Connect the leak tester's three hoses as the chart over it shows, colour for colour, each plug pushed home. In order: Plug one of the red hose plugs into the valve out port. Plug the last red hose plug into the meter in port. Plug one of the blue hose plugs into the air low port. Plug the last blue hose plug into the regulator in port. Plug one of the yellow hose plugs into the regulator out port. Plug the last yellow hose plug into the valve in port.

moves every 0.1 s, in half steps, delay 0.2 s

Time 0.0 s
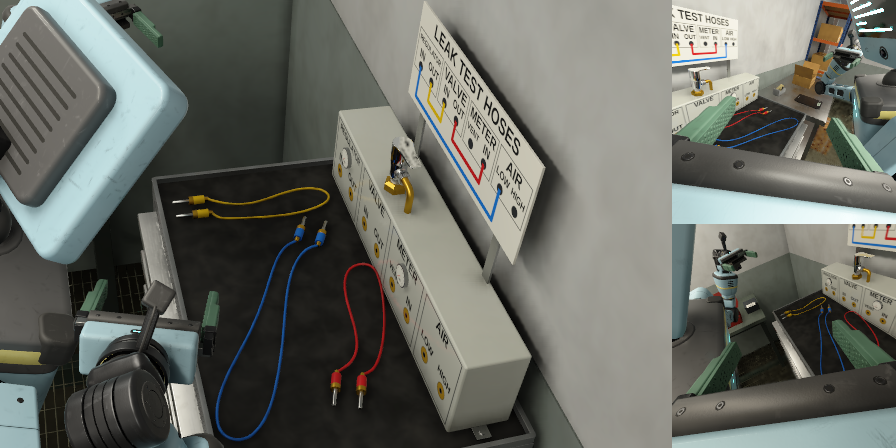C542 R469682418500528596600505499110e498735346 L437686541564508424423503436110e374751567

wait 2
L503500501
L507502503497502499500
L511504502
L517504503496502501500e513506498
L520504506494502502500e521508498
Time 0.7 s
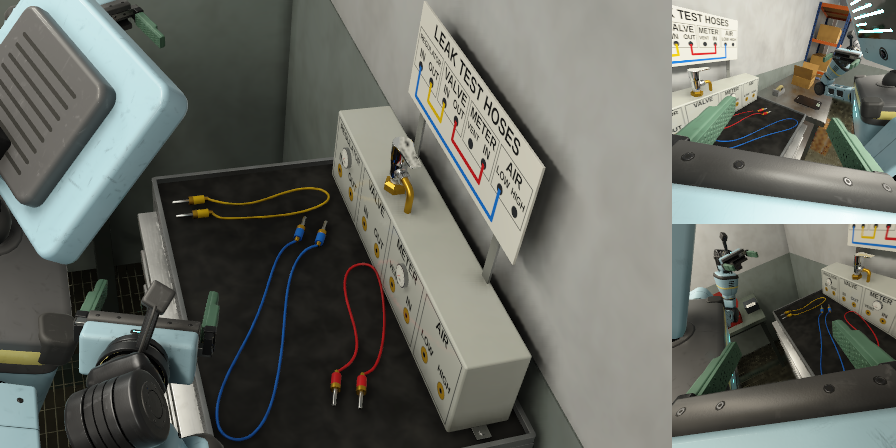C542 R469682418500528596600505499110e498735346 L438686541564507423423503437110e374751567

L525508505494504502500e521510498
L531510504493504500500e521510498
L535510503491504501500e525510498
L542510501491506501500e529510497
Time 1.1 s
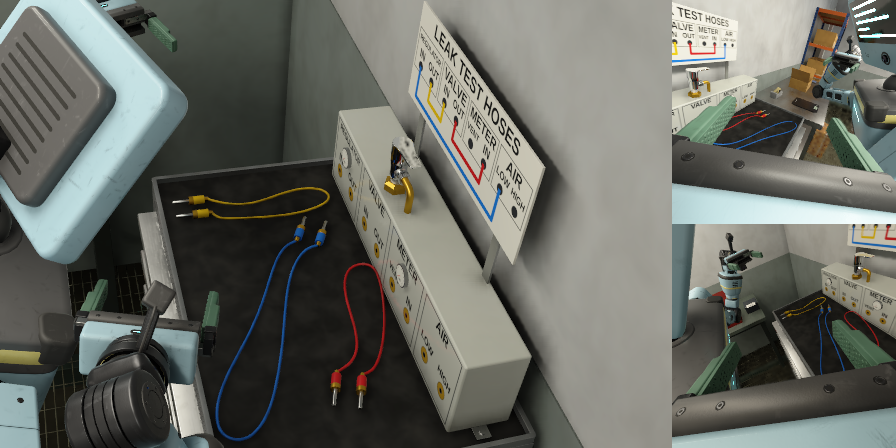C542 R469682418500528596600505499110e498735346 L443688542562504421421500438110e377752567

L548512500491506501500e534508497
L553516497492506503500e536508496
L555518493491508504500e539508494
L561518487491508504500e542508494
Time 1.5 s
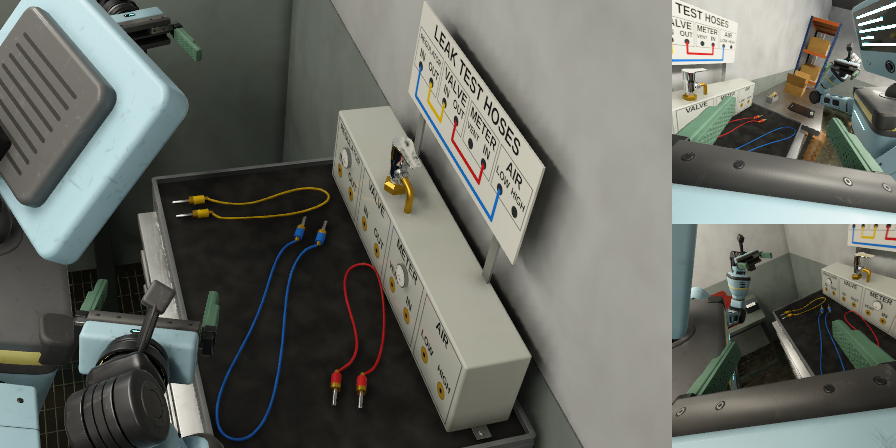C542 R469682418500528596600505499110e498735346 L453690542558499418419495442110e384754566

L567520482493508504500e546506494
L570522476493510504500e549504494
L572522467494512506500e551502493
L575524461497512507500
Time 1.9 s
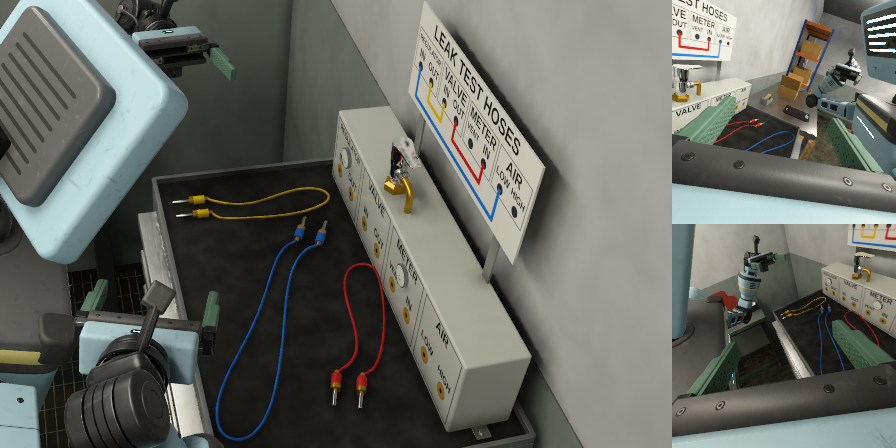C542 R469682418500528596600505499110e498735346 L467694538552496415415489449110e393756565

L575524453499510506500
L576528445500510507500
L576528438503512508500e556490487
L575530432505512508500e556484490
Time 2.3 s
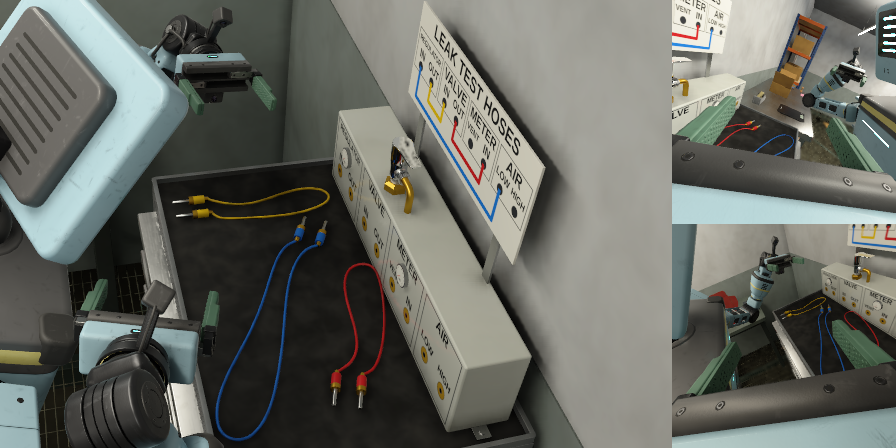C542 R469682418500528596600505499110e498735346 L483700528544496410411484457110e405756563

L570534425507512507500e554482488
L569536419510512508500e558482486
L562536416514512507500e557476484
L557542415516512506500e554474484
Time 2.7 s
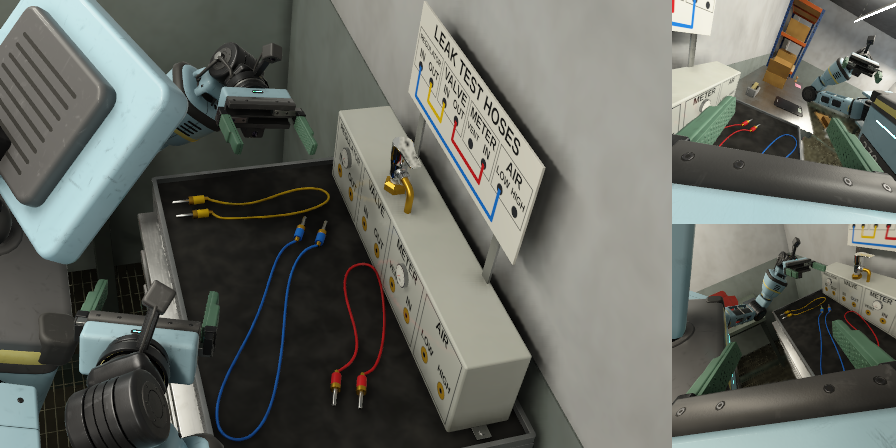C542 R469682418500528596600505499110e498735346 L499706512534503406408480466110e418753560

L552542416518510505500e551470483
L548548416519510507500e549470484
L543548419522510505500e548466483
L536552424524508504500e546466482
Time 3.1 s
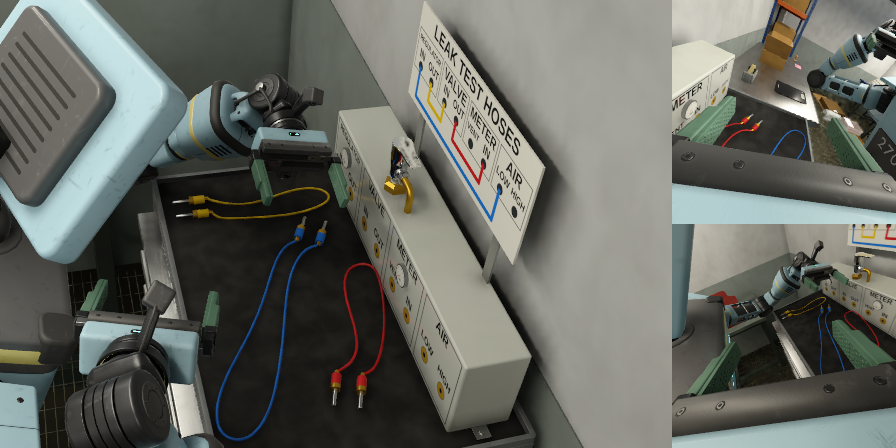C542 R469682418500528596600506499110e498735346 L509714495526514405406480472110e430748556

L532552431525508502500e541464483
L529556438525508502500e538464482
L525554447527506501500e537462483
L522554457527506501500e532464484
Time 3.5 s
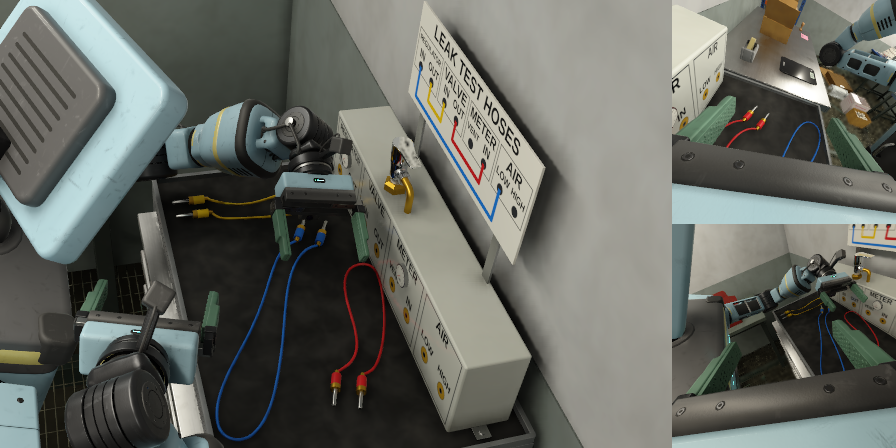C542 R469682418500528596600505499110e498735346 L518727476517534408405483476110e440740552

L519552464526504500500e530464483
L519550471527504497500e525464484
L516548477527504497500e523466485
L515546486525504498500e522470486
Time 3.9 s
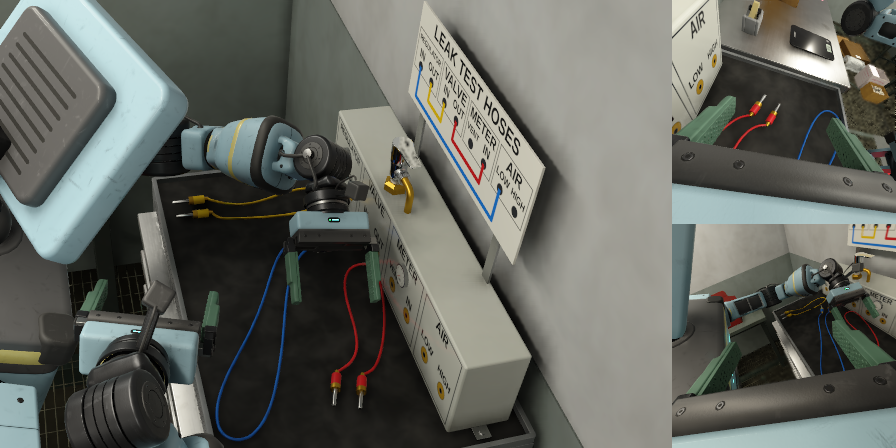C542 R469681418500528596600505499110e498735346 L522739467513552416403488477110e448732547

L513538491522502497500e520470487
L515534497521502498500e516472487
L512530500518502498500e514474488
L510528501518502498500e511478491
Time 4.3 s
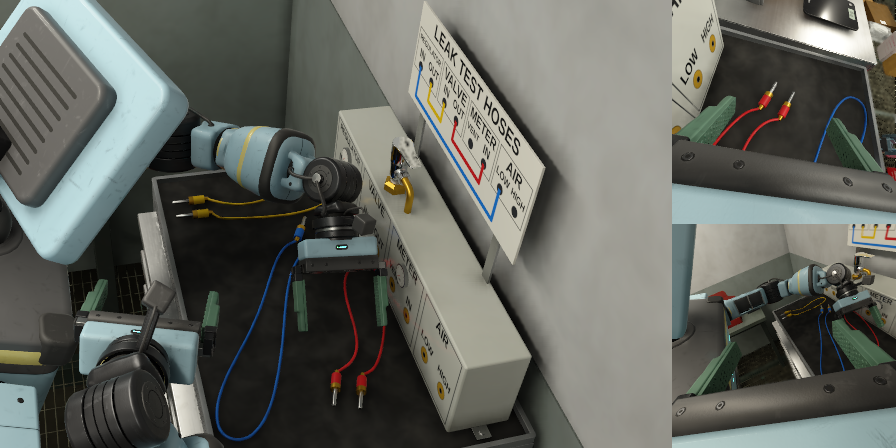C542 R469682418500528596600505499110e498735346 L526748464513566426403494478110e452725544

L509522503515502497500e509482492
L508518504512500497500e506486494
L506512506509500499500e504488495
L502508503506500498500
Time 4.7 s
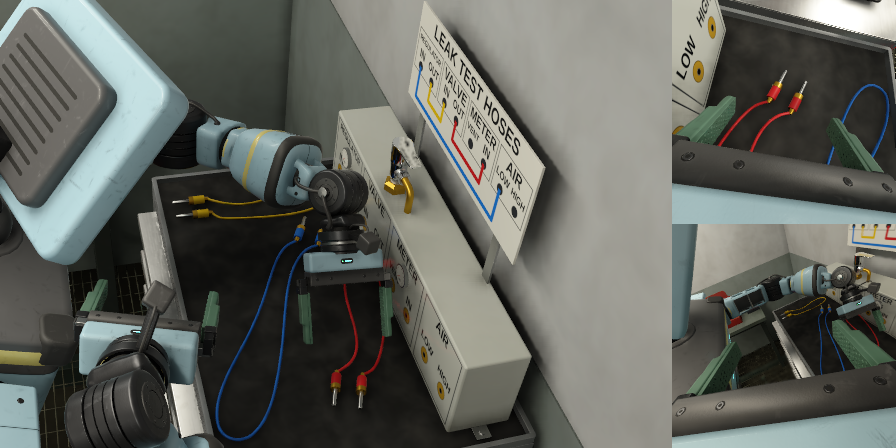C542 R469682418500528596600505499110e498735346 L528753464512573433402498479110e455721542

L501506502
hold
hold
L501500497500502500460
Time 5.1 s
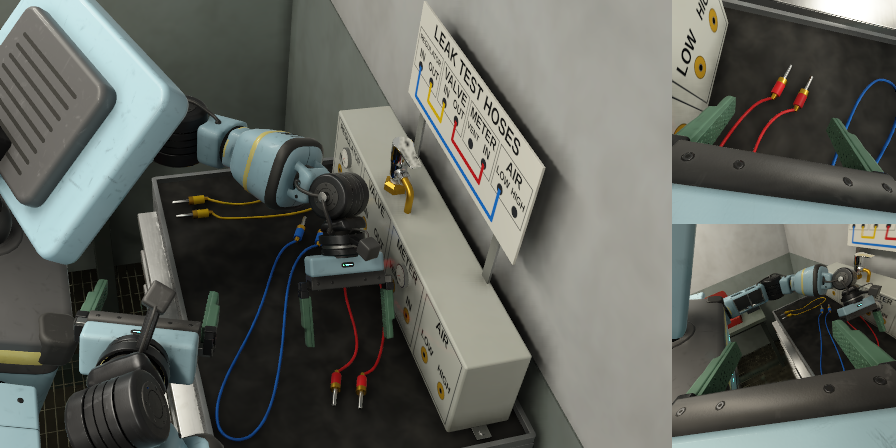C542 R469682418500528596600505499110e498735346 L529755465514576437402500479110e456719541

L503504491502506499460
L507510481501510497460
L510512475501514494460
L511510473501514494460
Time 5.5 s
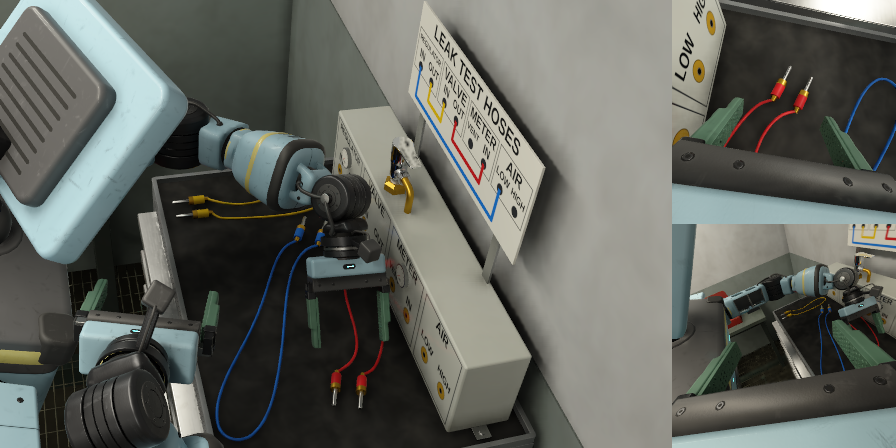C542 R469682418500528596600505499110e498735346 L529756464512577437402501482086e456719540

L511510476501514494467
L510512475501514494500
L510512475501514494500
L511514476501514494500
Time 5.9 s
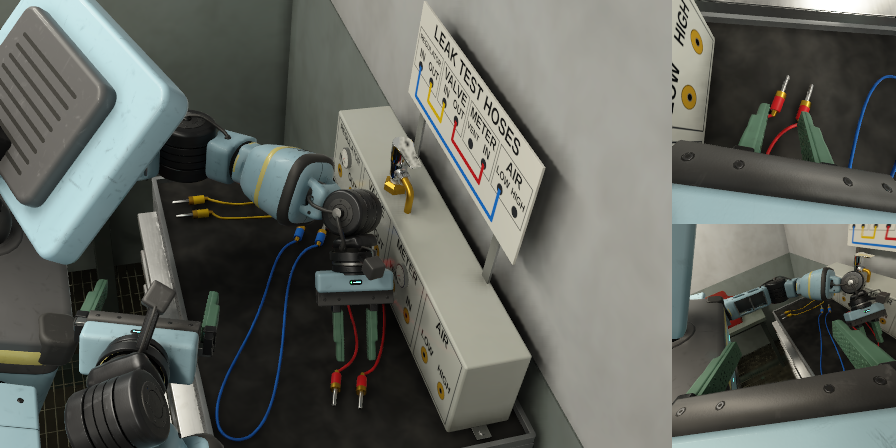C542 R469682418500528596600505499110e498735346 L531759458508577436400505493031e460721534

L510520482501510494500
L506524487501506497500
L503526493
L502524496
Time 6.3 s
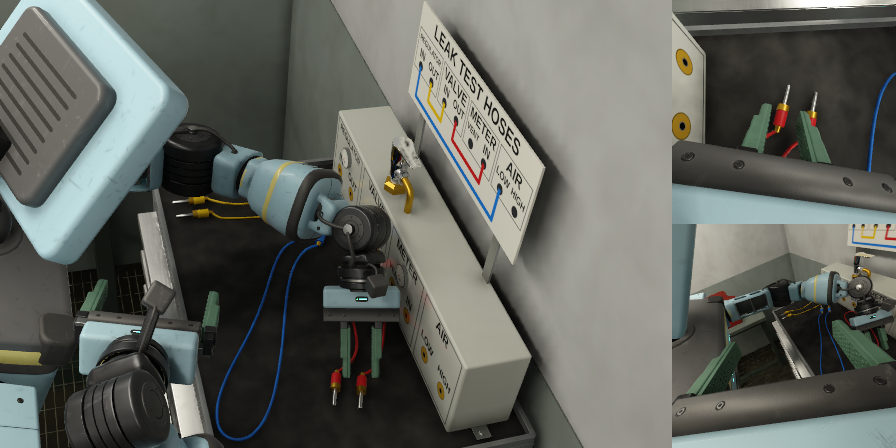C542 R469682418500528596600505499110e498735346 L533762453506577436400509502031e463722527

L502514499
hold
hold
L500504500500500500469
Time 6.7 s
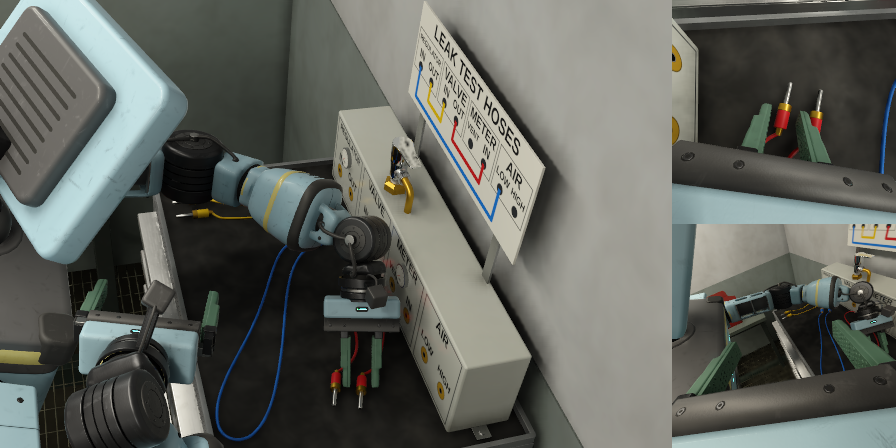C542 R469682418500528596600505499110e498735346 L533766453505577436400509503031e463725526

hold
hold
hold
hold
hold
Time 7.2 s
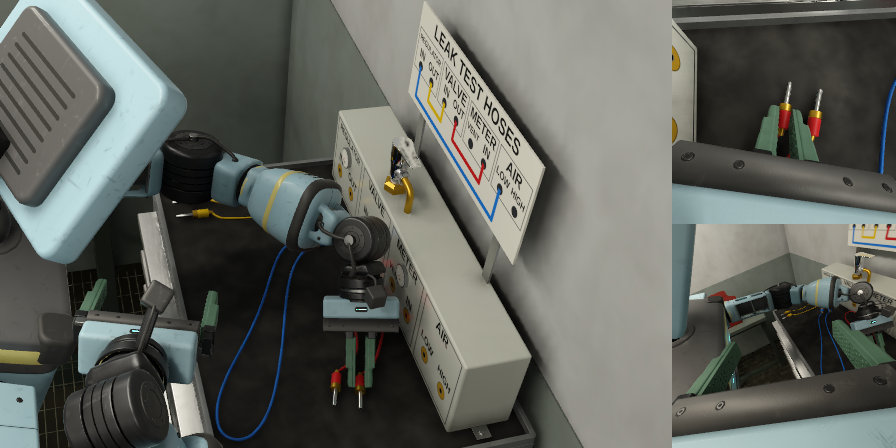C542 R469682418500528596600505499110e498735346 L533766453505577436400509503013e463725526

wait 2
L503488501500492500500
L504472502500482500500
L502460511498474501500
L498458518498468501500
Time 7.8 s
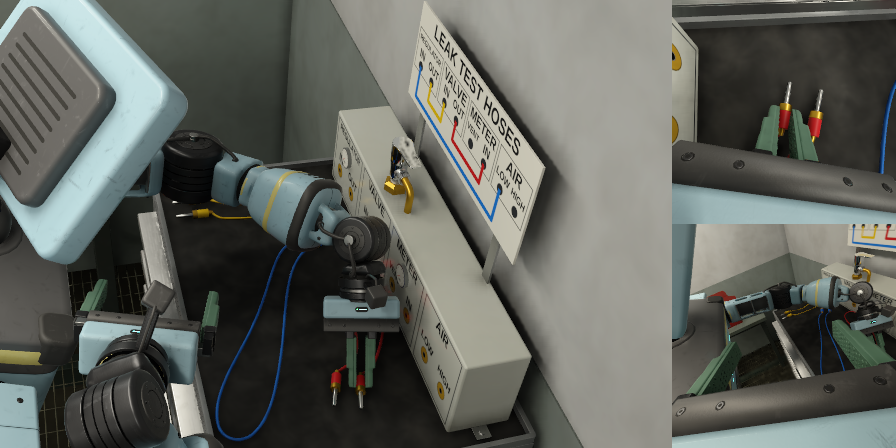C542 R469682418500528596600505499110e498735346 L533765453506577436400509500013e463724526

L498462525498464501500
L497466528498462501500
L496472531497462502500
L495478532497462502500
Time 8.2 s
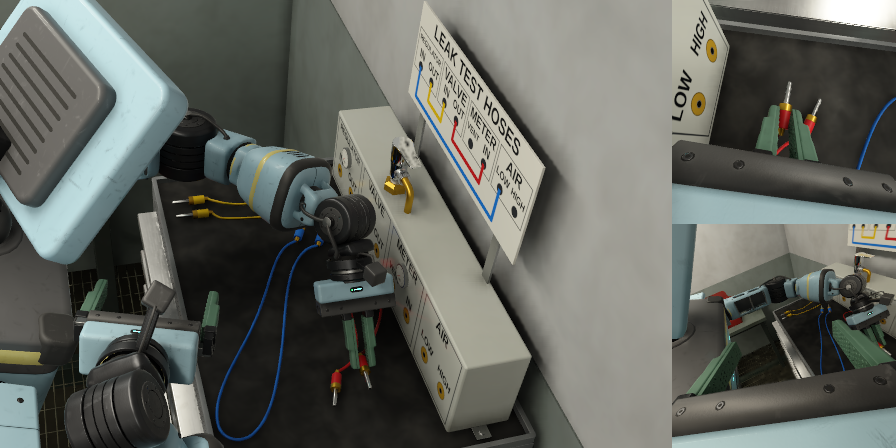C542 R469682418500528596600505499110e498735346 L534758455519576438402508481013e459719535

L493484536499462503500
L491484542499462503500e474466536
L489488545498462501500
L489492548498462501500
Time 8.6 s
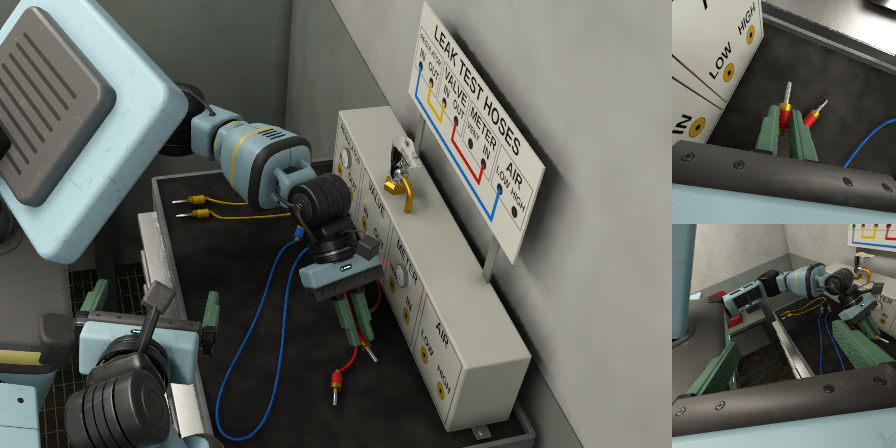C542 R469682418500528596600505499110e498735346 L533752463537576446414507450013e454714544

L488496551498462504500
L487498554498460504500
L486500552499460503500
L485500550499462503500
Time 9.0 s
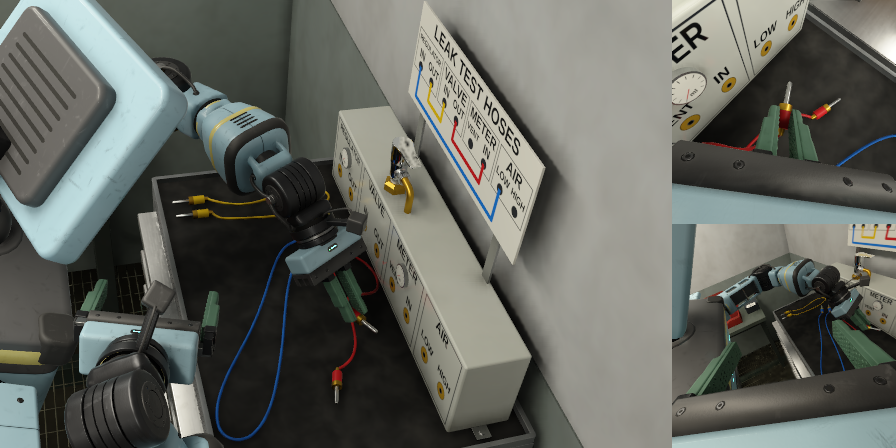C542 R469682418500528596600505499110e498735346 L531750474550576458431505427013e448709552

L487498549498462501500
L487500549498462501500
L485502550499462503500
L485502550499462503500
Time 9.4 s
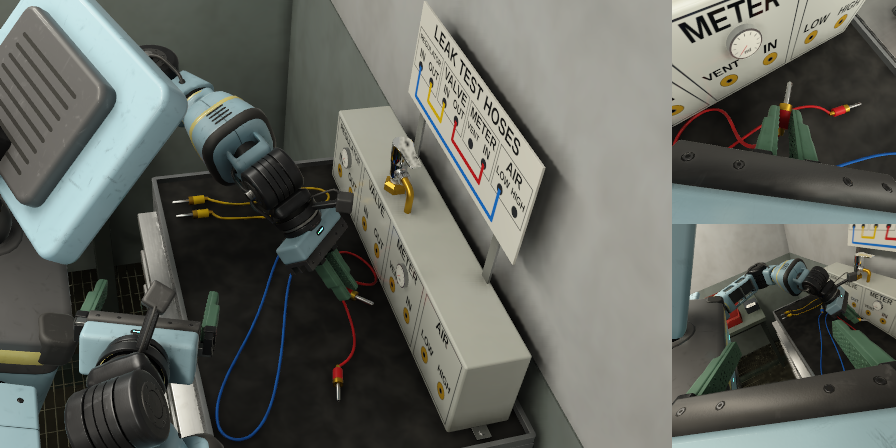C542 R469682418500528596600505499110e498735346 L528749485560576474456504410013e442707557

L487504549498462501500e484494513
L487508547498462501500
L487512547499460503500
L489518545498462504500
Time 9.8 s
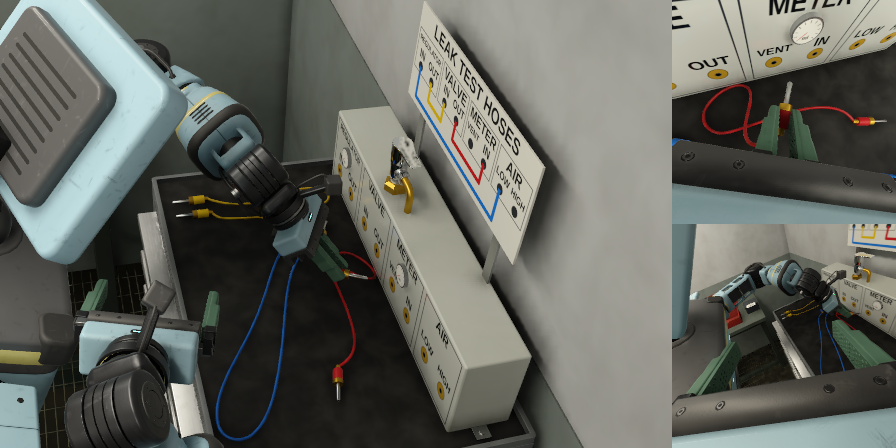C542 R469682418500528596600505499110e498735346 L525750496564576491483502401013e439706560

L491522542498464501500
L493522536498464501500
L495518525499472503500
L497514517501482502500
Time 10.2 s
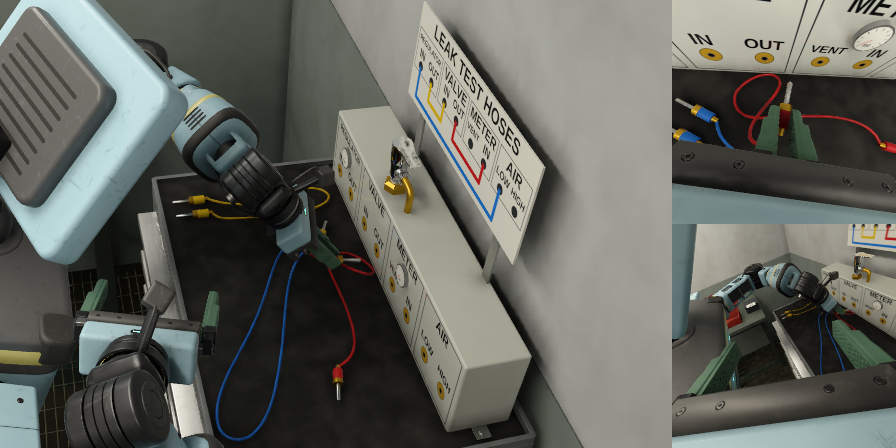C542 R469682418500528596600505499110e498735346 L523753505563577506508501400013e438708561

L499508510500492500500
hold
hold
hold
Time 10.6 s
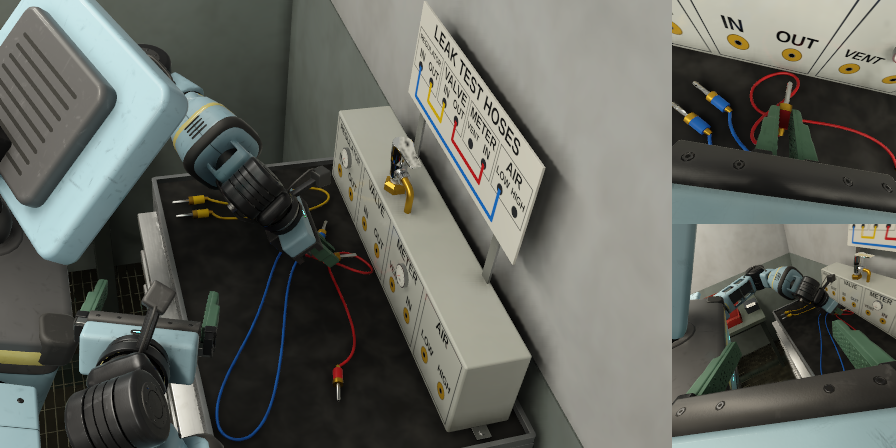C542 R469682418500528596600505499110e498735346 L522756510561578517527501404013e439709560

L512498504500498500500
L523498509e509492492
L525500510500498500500
L524500508
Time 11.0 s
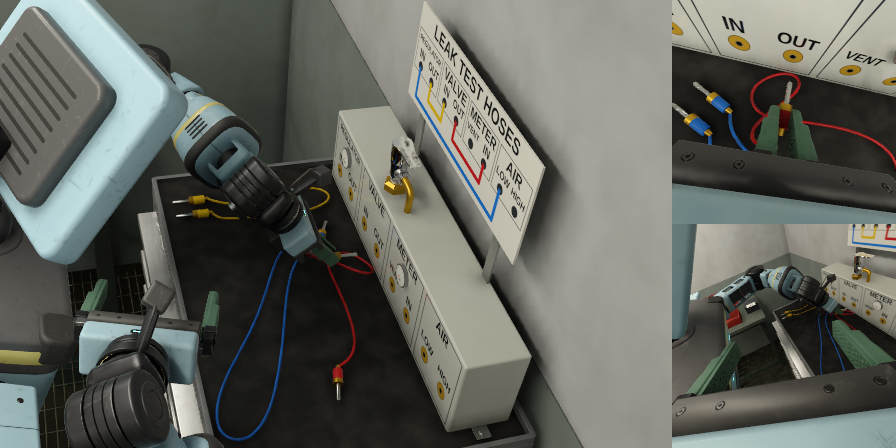C542 R469682418500528596600505499110e498735346 L523756511561578518527501404013e439709560

L520502506
L519498507
L519498507
L518500505
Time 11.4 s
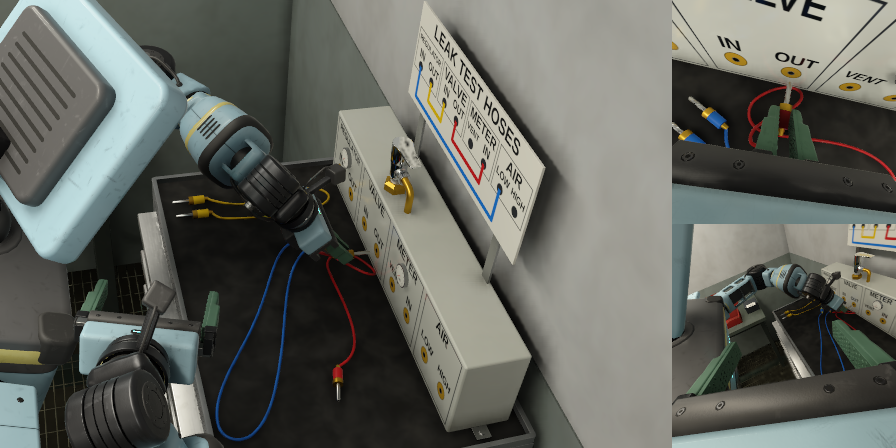C542 R469682418500528596600505499110e498735346 L528756513560578518528501404013e441709558

L518500505
L519498507
L520498506
L522498507
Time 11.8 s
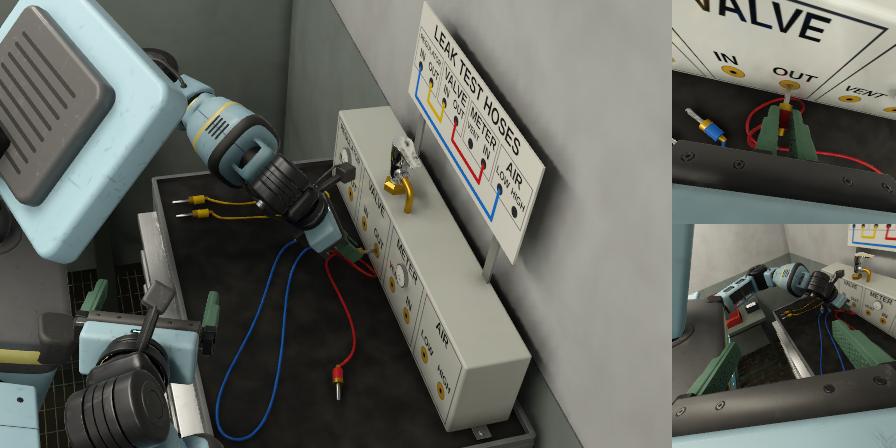C542 R469682418500528596600505499110e498735346 L532756514560578518528501404013e442709557

L525498510501500497500
L527498511
L529496512501500494500
L537496516
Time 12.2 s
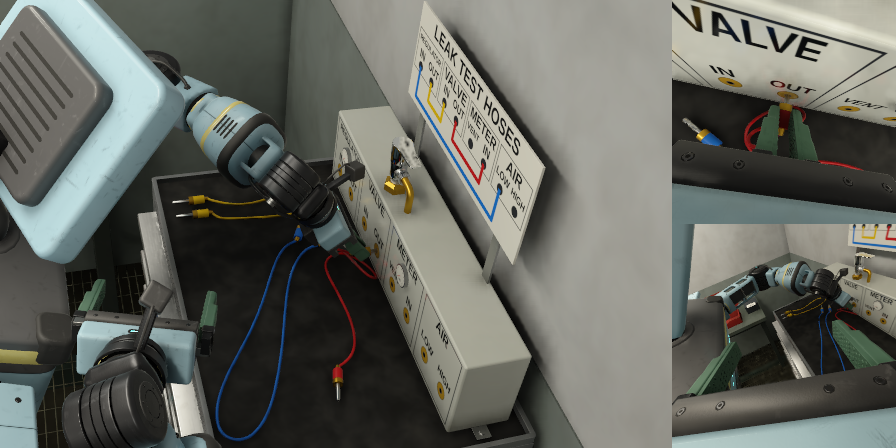C542 R469681418500528596600505499110e498735346 L535756515559579518528501404013e444709556

L544496519502498492500
L546494520
L537494516
L529494515
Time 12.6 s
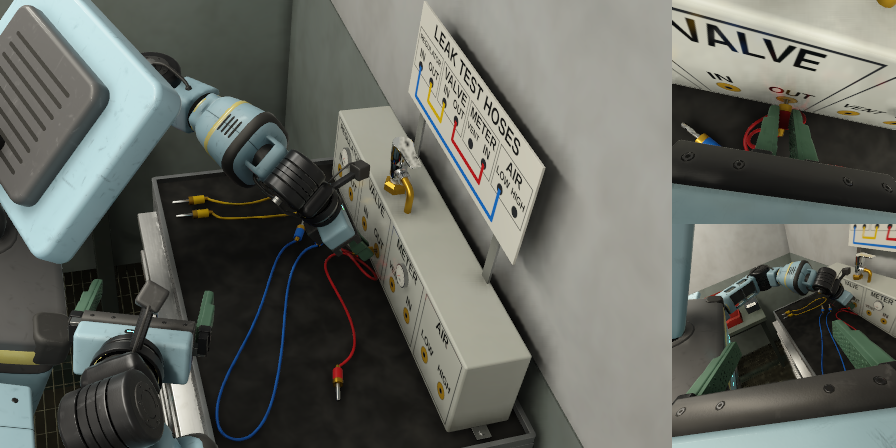C542 R468681418500528596600505499110e498735346 L537756515559579518528500404013e445710554

hold
hold
L513496506503500493500
L500498500
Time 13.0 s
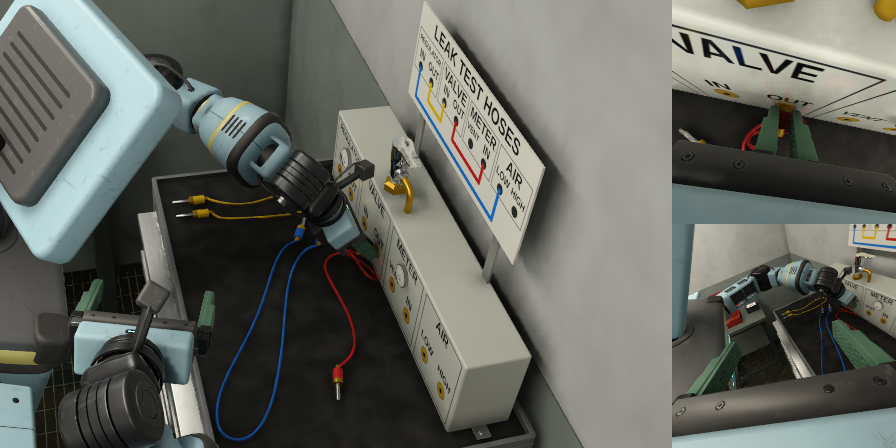C542 R468681418500528596600505499110e498735346 L538756516558579518528501404013e446710554

L496498498501500494500e494494506
hold
hold
L496498498500500500500
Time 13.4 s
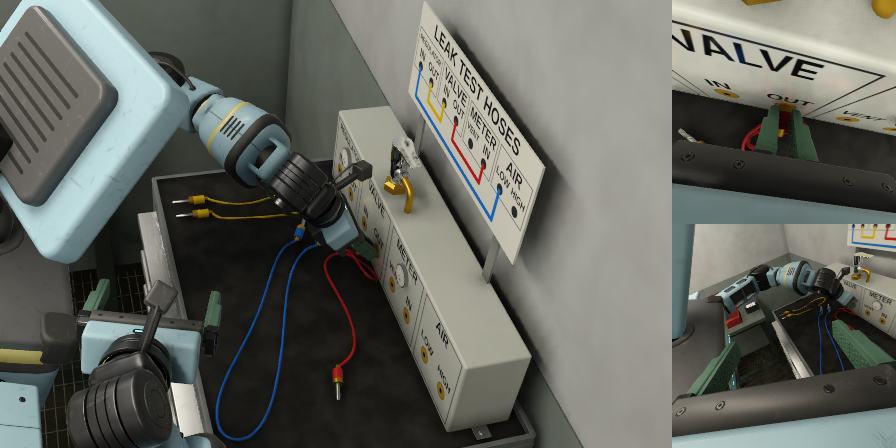C542 R470682418500528596600506499110e498735346 L538756516560578518528501404013e445709555

hold
L496500498500500500518
hold
L500500500
hold
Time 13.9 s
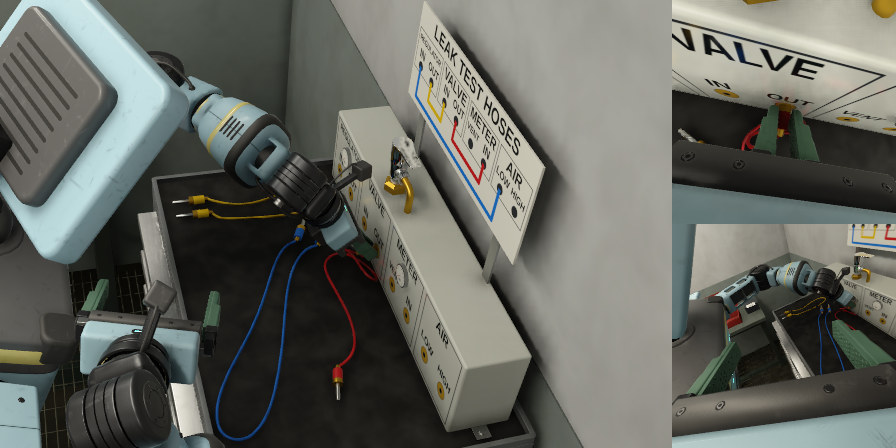C542 R470682418500528596600505499110e498735346 L538756516560578518528501404022e445709555

hold
hold
hold
L487484494500506500500
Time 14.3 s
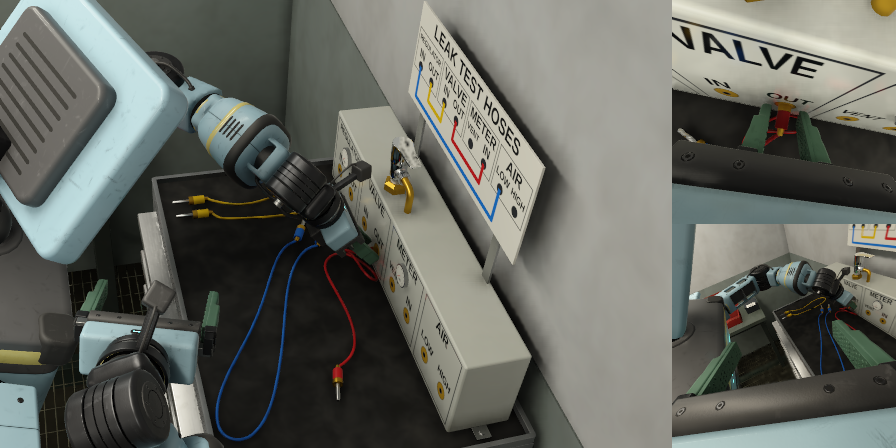C542 R469682418500528596600505499110e498735346 L538756516560578518528501404031e445709555

L476470489499512498500
L475466488499522498500
L478474485499532498500
L483480478498536497500
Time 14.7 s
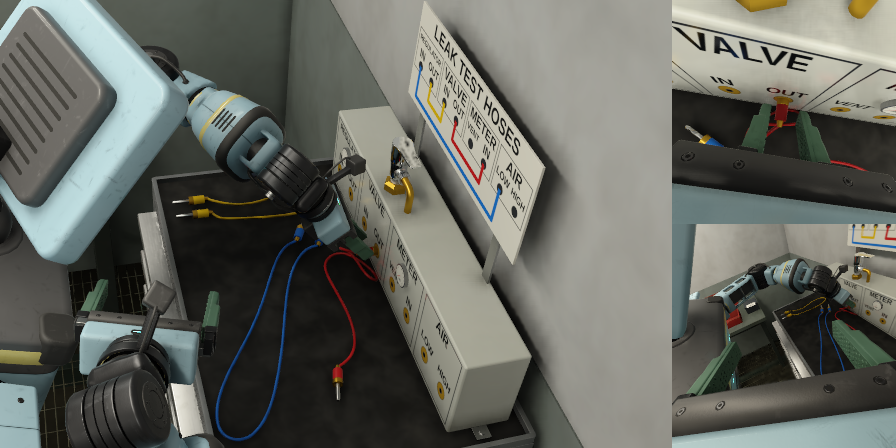C542 R469682418500528596600505499110e498735346 L535752514562577514522500402031e443708557

L486488471498538497500
L486492461498538497500
L488494453498536497500e490498507
L490498452498536497500
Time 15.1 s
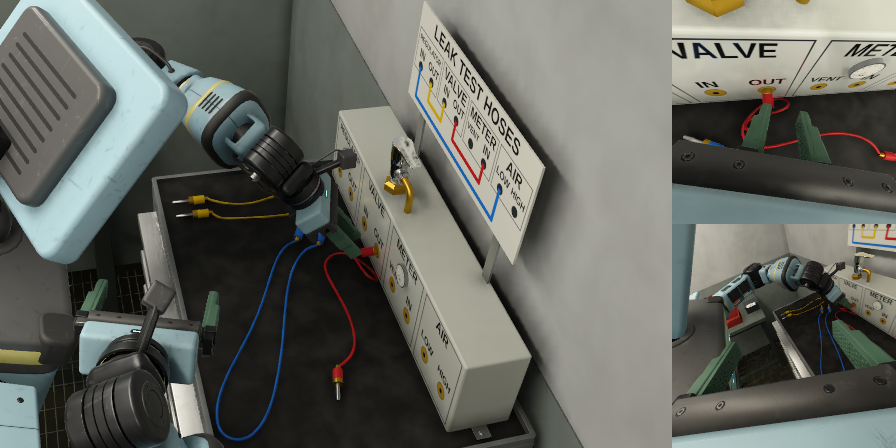C542 R469682418500528596600505499110e498735346 L531748509565576496494499400031e437707562

L491498451498538497500
L491500453496538498500
L491500453496538498500
L491500453498536497500
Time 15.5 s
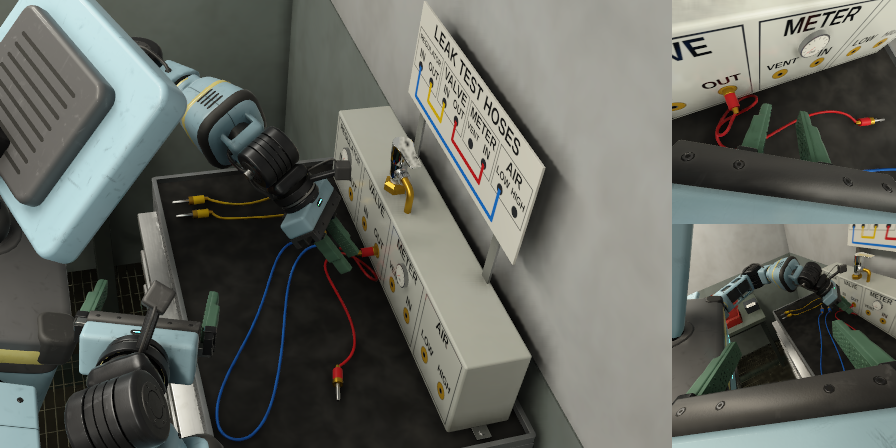C542 R469682418500528596600505499110e498735346 L528748498562574476467498406031e435708562

L491498453498536497500
L489500454498538497500
L488504456498538497500
L489506457498538497500
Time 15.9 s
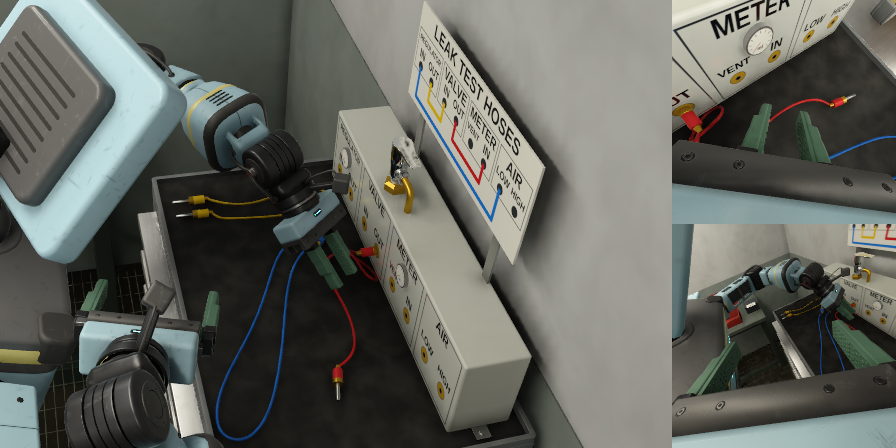C542 R469682418500528596600505499110e498735346 L526748488554573458442497419031e437710562

L489508457498536497500e516512487
L490510459499536496500
L489512462499538496500
L488518463498538497500
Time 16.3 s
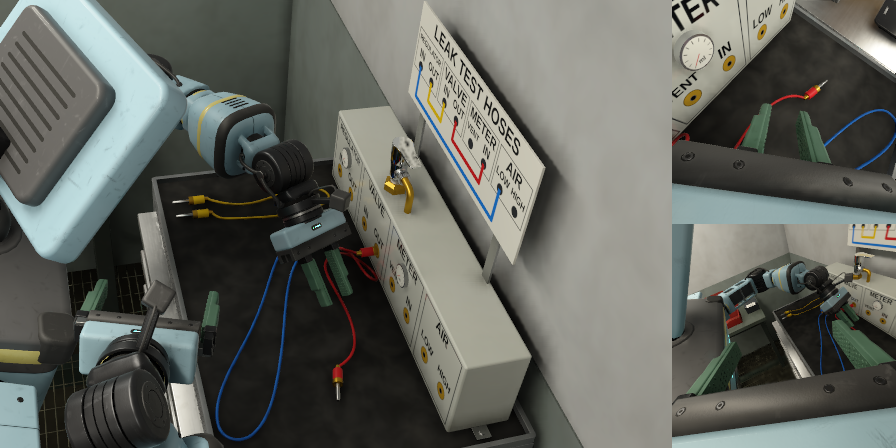C542 R469682418500528596600505499110e498735346 L523749480544571445424497436031e439713559

L489518464498536497500
L490518466498536497500
L489520469498534497500
L492518477499526498500
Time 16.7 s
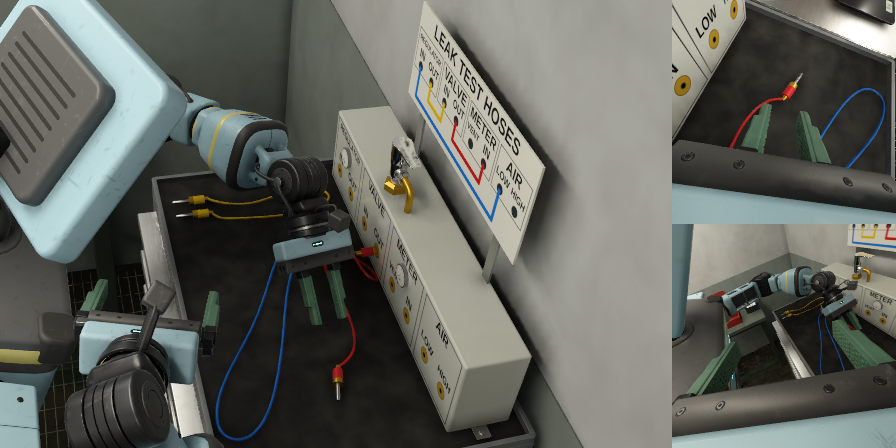C542 R469682418500528596600505499110e498735346 L520753471526569433407499463031e444718555

L494512487499516498500
L498504494499508498500
L499502498
hold
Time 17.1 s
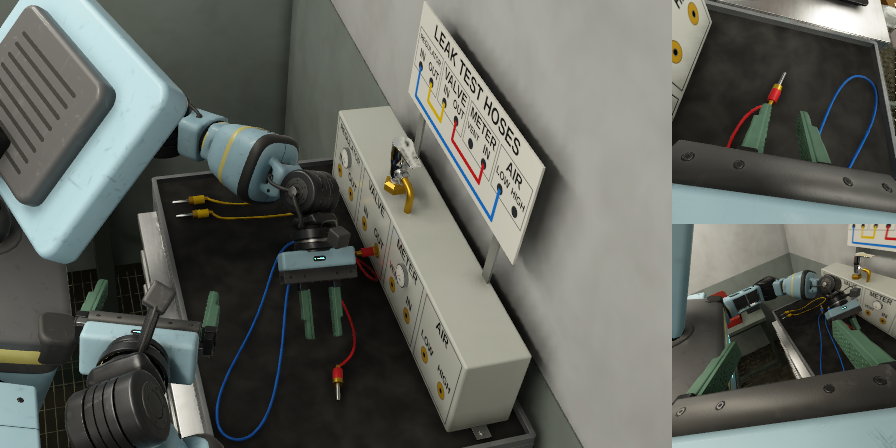C542 R469682418500528596600505499110e498735346 L519756466515568428402500479031e447723551

hold
L508508487503508501500
L517514472503516501500
L523520459502522499500
L526524456502524499500
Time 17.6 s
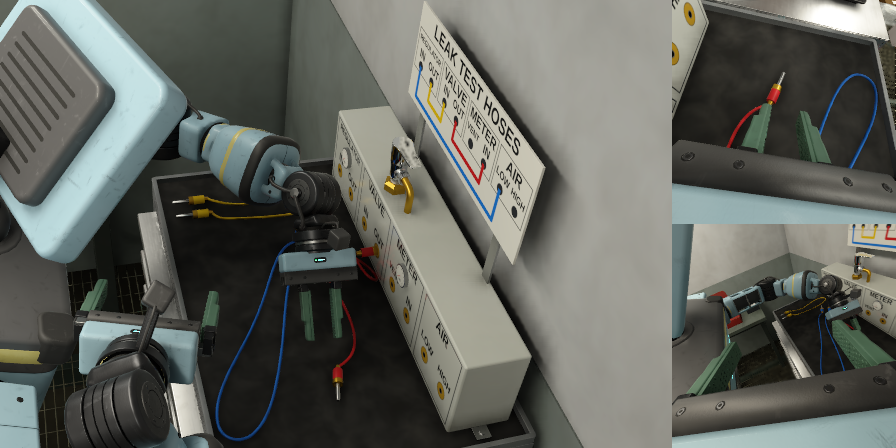C542 R469682418500528596600505499110e498735346 L519756465513568428402500482031e449723549

L521526467502518499500
L511526481500510500500
L504528492
L502526496
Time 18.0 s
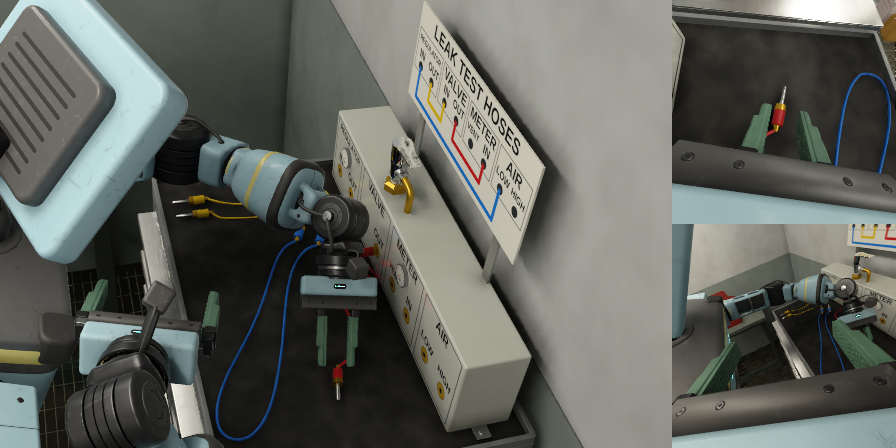C542 R470682418500528596600505499110e498735346 L524761457502569428400500498031e457726537

L502516499
hold
hold
L500504500501500502469
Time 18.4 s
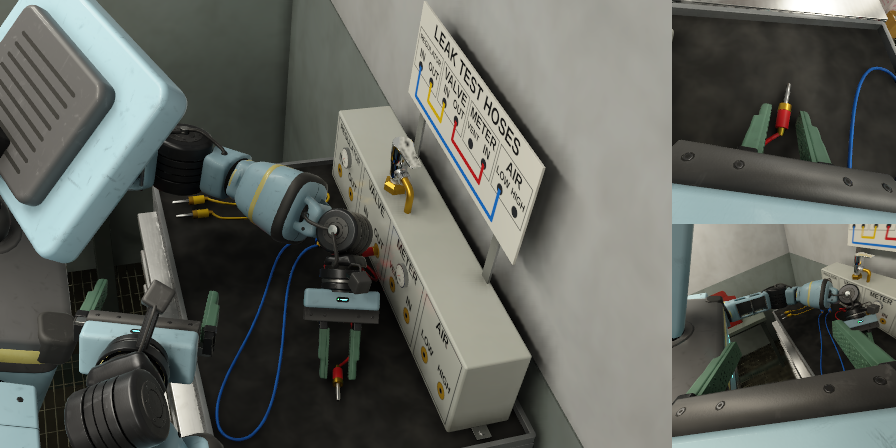C542 R469682418500528596600505499110e498735346 L525766455500569427400500500031e458728535

hold
hold
hold
hold
hold
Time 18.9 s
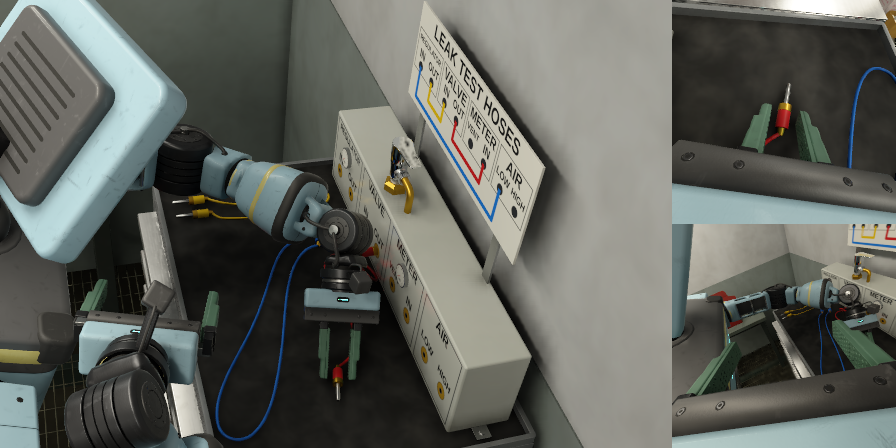C542 R469682418500528596600505499110e498735346 L525766455500569427400500500031e458728534

hold
hold
hold
hold
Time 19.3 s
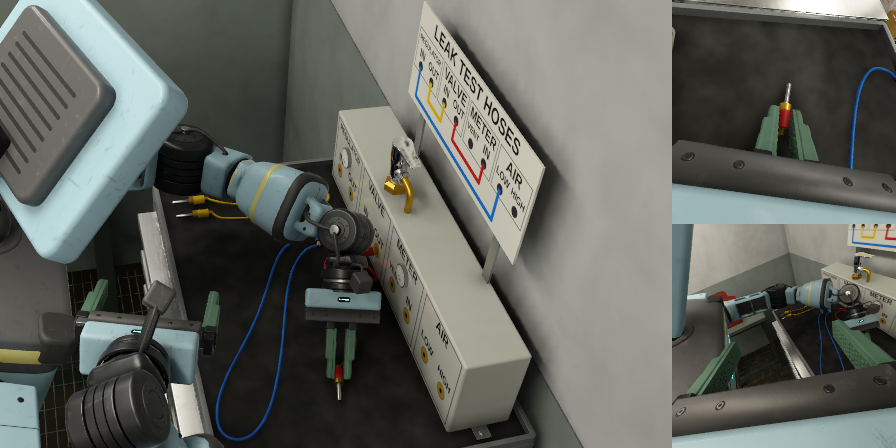C542 R469682418500528596600505499110e498735346 L525766456500569427400500500013e458728534

L500492500500492500500
L501478502500484500500
L504472507502474499500
L507478510502466499500
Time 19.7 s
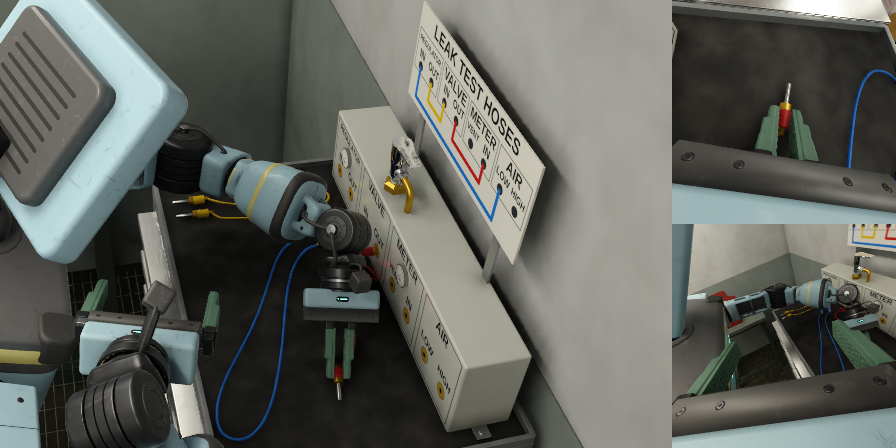C542 R470682418500528596600505499110e498735346 L525765455503569428400500496013e457728535

L507486510500464500500e483476535
L507492510498462501500
L507494510500462500500
L507492510500462500500
